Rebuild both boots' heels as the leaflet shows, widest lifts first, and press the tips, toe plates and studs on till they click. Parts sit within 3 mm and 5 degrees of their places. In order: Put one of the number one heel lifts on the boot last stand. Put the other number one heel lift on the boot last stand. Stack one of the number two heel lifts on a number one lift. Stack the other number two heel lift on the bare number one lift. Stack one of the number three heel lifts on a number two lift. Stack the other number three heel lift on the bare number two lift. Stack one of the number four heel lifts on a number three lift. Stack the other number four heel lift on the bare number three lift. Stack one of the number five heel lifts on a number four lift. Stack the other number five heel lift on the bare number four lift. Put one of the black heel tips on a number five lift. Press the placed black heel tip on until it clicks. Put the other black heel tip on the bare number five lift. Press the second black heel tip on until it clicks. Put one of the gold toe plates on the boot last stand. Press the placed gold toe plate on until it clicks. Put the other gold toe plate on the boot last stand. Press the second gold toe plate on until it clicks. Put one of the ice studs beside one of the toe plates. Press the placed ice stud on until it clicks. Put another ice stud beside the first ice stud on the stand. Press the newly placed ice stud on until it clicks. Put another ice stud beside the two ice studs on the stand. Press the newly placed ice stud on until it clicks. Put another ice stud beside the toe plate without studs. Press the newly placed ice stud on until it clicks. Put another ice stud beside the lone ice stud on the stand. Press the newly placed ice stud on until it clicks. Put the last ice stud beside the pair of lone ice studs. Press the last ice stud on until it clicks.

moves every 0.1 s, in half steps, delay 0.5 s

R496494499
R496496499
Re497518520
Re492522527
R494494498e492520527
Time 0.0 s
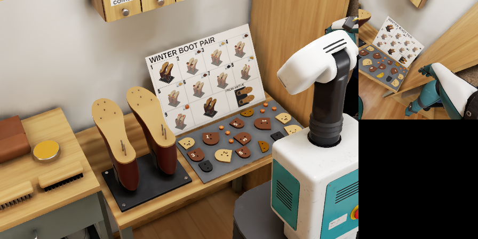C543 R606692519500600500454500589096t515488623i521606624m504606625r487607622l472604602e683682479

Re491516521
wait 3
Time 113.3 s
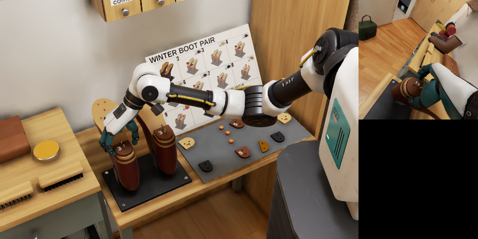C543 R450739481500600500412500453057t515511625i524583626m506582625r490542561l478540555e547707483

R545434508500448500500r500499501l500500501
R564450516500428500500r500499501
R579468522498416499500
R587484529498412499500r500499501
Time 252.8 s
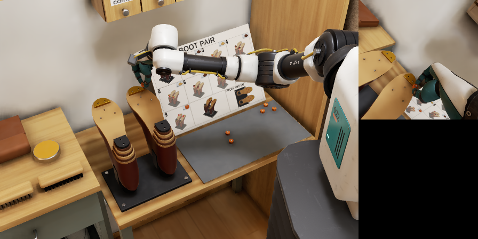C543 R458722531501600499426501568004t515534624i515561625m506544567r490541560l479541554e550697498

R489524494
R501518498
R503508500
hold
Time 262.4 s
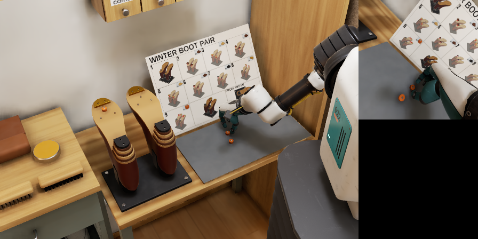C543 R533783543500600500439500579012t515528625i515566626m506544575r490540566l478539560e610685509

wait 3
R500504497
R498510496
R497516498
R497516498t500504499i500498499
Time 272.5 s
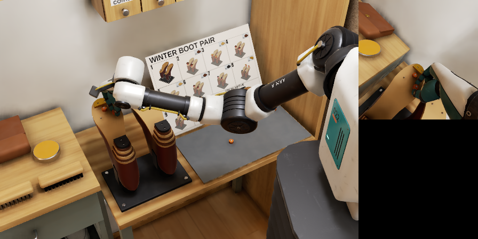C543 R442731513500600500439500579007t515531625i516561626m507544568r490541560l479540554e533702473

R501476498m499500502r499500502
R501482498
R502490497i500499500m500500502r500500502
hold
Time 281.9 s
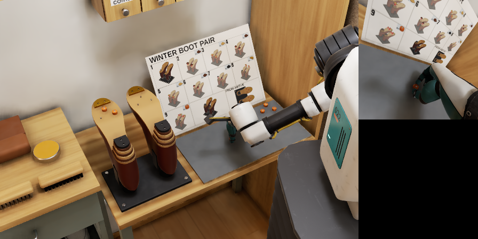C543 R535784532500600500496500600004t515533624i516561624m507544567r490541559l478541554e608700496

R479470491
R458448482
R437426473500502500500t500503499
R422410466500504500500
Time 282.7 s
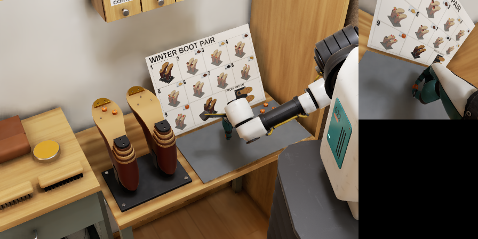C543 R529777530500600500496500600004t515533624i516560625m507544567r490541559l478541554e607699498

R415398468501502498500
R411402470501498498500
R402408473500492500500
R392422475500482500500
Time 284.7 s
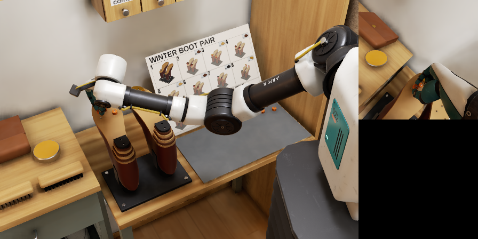C543 R431726507501600500439501579004t515533623i516560625m507544567r490541559l478541554e522696467

hold
R504496498
hold
hold
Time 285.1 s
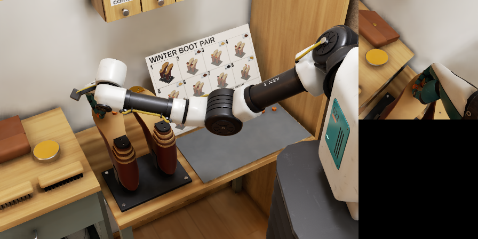C543 R431729507500600500439500579004t515533623i516560625m507544567r490541559l478541554e523696466

hold
hold
hold
hold
R502498497
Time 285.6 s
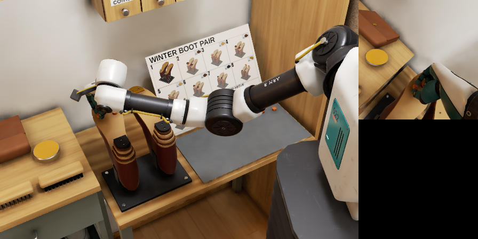C543 R431729507500600500439500579004t515533623i516560625m507544567r490541559l478541554e523696466

R502500497
R502504497
R501504498
R503506500
R503504500
R504504498
hold
Rt499503500
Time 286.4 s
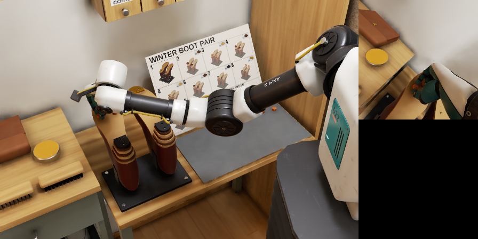C543 R431730507500600500439500579004t515533623i516560625m507544567r490541559l478541554e523697466

Rt500502500i500498499
hold
Rm500500501r500500501
hold
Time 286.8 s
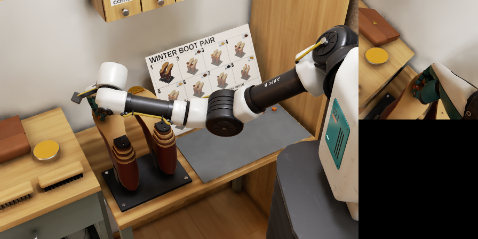C543 R431731507500600500439500579004t515533623i516560625m507544567r490541559l478541554e523697466

R505496497
hold
hold
Rl501499501
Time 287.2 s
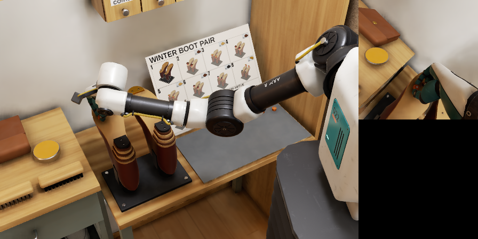C543 R431732507500600500439500579005t515532624i516560624m507544567r490541560l478541554e523697466

hold
hold
Rt500501500i500498500
Rt500501500i500499500l500501499
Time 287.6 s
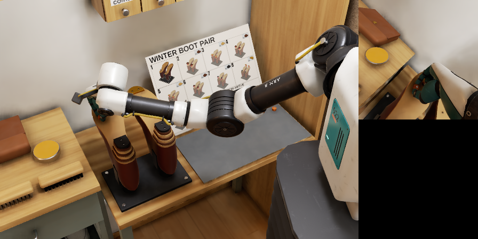C543 R431732507500600500439500579004t515532624i516560624m507544568r490541560l478541554e524697466

R503492500t500499500i500501500
R503482500
R503476500t500499500
R503480500
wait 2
Rt500504500i499499501m499500506r500499506l501498505
hold
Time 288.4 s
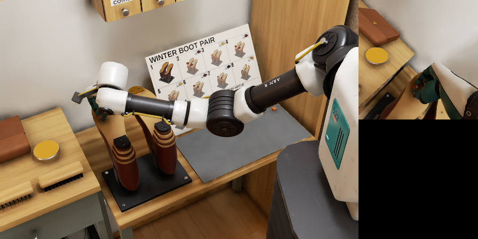C543 R432731507500600500439500579006t515532624i516562625m507544568r490541560l478541554e523697466

Rt500504500i500498500
Rt501504499i501494498m500500502r500500501
Rt502517494i503481493m500500498r500500498l500501499
Rt504528488i505473488m500500497r500500497l500500497
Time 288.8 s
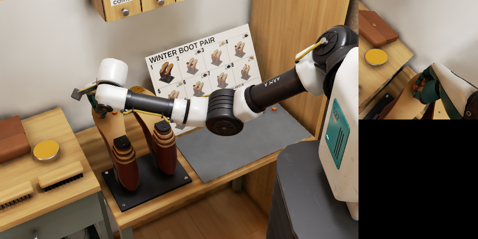C543 R432729507500600500439500579006t515531624i516562625m507544568r490541560l478541554e523697466

Rt503529487i505473487r500500497l501500497
R502504497m500500497r500500497l501500497
R502512497t500491503i499506504m500500503r500500503l500500503
R504524498t500499501i499503502m500500503r500500503l500500503
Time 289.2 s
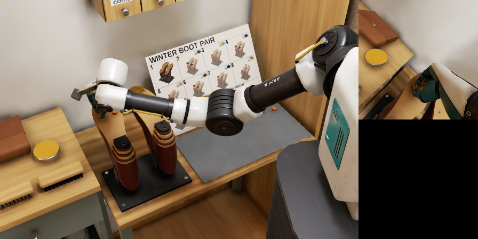C543 R432729507500600500439500579003t515534624i516561625m506543574r490540566l479539559e523697466

R503532500m500500502r500500502l500500502
R503526500t500503500i500498499m500500501r500500501l500500501
R502524497t501505499i501497499m500500499r500500499l500500499
R504526498m500500498r500501498l500501498
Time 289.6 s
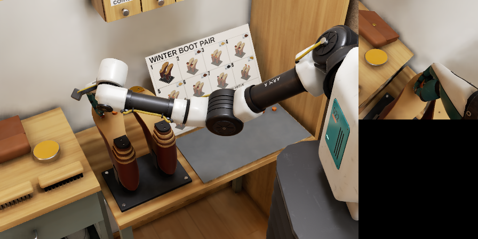C543 R432729507500600500439500579000t515542622i517551622m506544571r490540563l479539556e523697466

R503524500m500500497r500500497
R502510501i500497499r500501498
R501494498m500500498r500500498l501500499
R501476498
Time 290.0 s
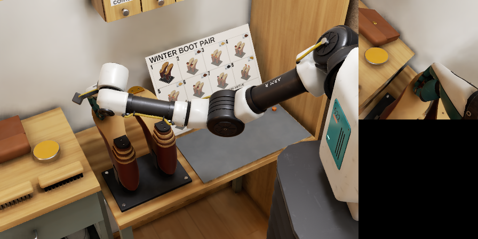C543 R431732507499600500439499579000t514539623i517553624m506544573r490540565l479539559e524697466

R502458497
R502456497m500500499l500500499
R504468495t500503499i500497499m500500498r500501498l500500499
R504482495t500496502i499504502m500500505r500500504l500499504
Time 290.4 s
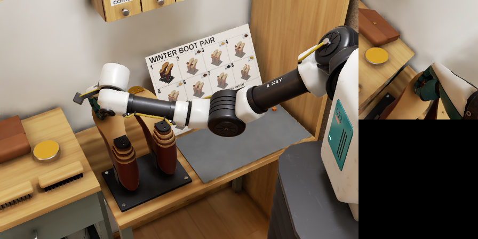C543 R432732507499600500439499579000t515541623i517553624m506544571r490540563l478540557e523697466

Rt500501500i500501500m500500505l500499504
Rt500497501i499503501m500499504r500498503l500499503
Rm500500502r500500502l500500501
R503496500
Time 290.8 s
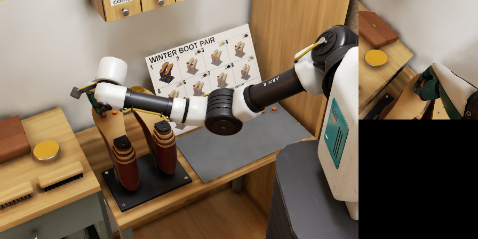C543 R431727507500600500439500579000t515542623i517552624m506544570r490541562l479540556e523696467

hold
hold
hold
R503494500
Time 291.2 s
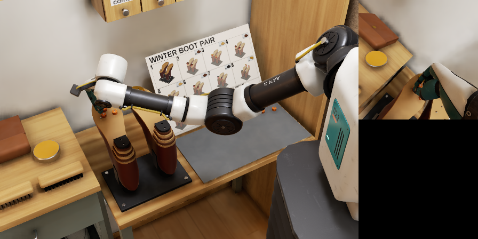C543 R432725507500600500439500579000t515540624i516554625m506544574r490540565l478539559e523696467

hold
hold
R502496497
hold
R502492497500494500500t500489500i499510500
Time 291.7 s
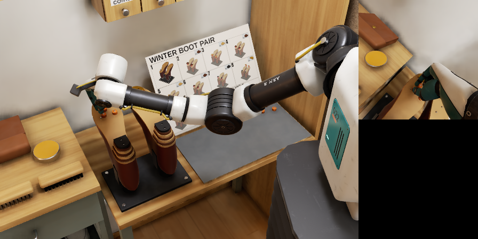C543 R432725507500600500439500579000t515538624i516556625m506543575r490540566l478539559e523696467

R504484498500482500500
R508480503500464500500t500491500i499509500
R514488511500444500500
R516502515500440500500
R513518510499456502500
R506524502499478502500
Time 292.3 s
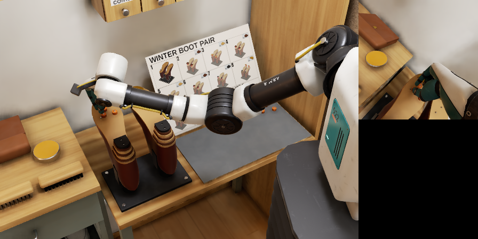C543 R432724507500600500437500578003t515534624i516560625m506544575r490540566l478539559e523696467

R501516498
R501506496
hold
hold
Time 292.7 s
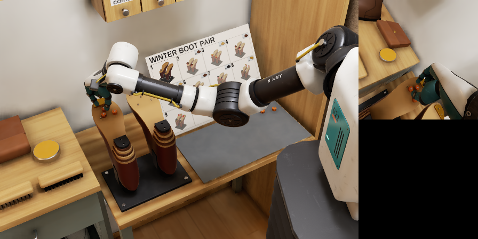C543 R434724510500600501414500551012t515527624i515566625m506544575r490540566l478539559e528698475

hold
R503502500
R501510498
R502516497
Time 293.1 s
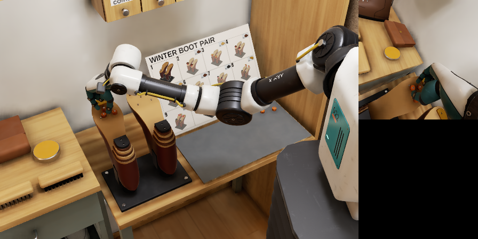C543 R434727510500600500411500546012t515527624i515566625m506544575r490540566l478539559e530698477

R502516497t500501500i500499500
R502512497t501505499i501496499m500500498r500500499l501500499
R501506498t500503500i500497500m500500499r499500500l501500500
Rt500504499i500497499m500500499r500500499
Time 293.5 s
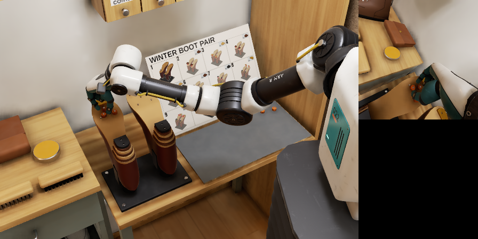C543 R434728510500600500411500546012t515527624i515566625m506544575r490540566l478539559e531699477

Rt500504499i500497499m500500497r500500497l500501498
Rt500505499i500496499l500500497
Rm500500497r500500497
Ri500498500m500500497r500500497l500500498
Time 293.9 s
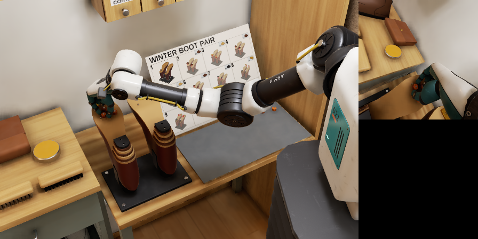C543 R434732510500600500411500546009t515530624i516563625m506544574r490540566l479539559e531699477

R502500497m500500497l500501498
R502502497m500500497r500501498
R502500497t500504499i500498499r500501498l500501498
R501492498
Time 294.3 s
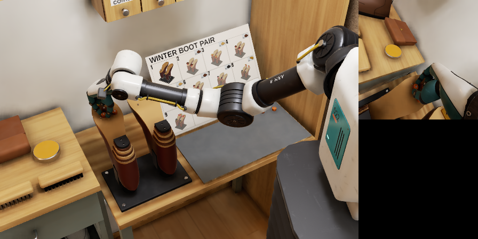C543 R434732510500600500411500546005t515532624i516561624m506544571r490540563l479539557e531699476

R501484498
R501476498
R504476498
R504480498
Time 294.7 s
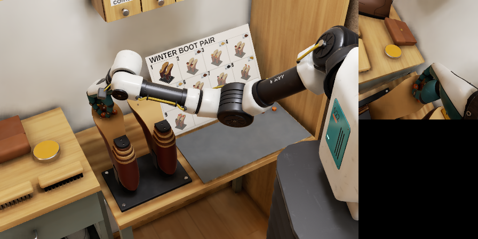C543 R434732510500600500411500546005t515532624i516560625m506544568r490541561l478540555e531699476

hold
hold
hold
hold
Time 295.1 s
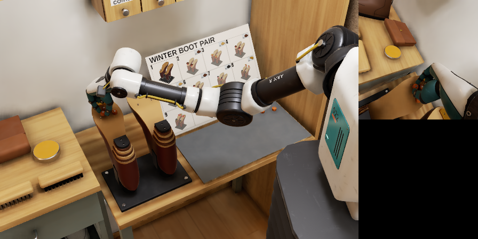C543 R434729510500600500411500546004t515533624i516561624m506544567r490541559l478540554e531699477

R502494497
R501490496
R499480492
R494478488
R492482484
R494498485
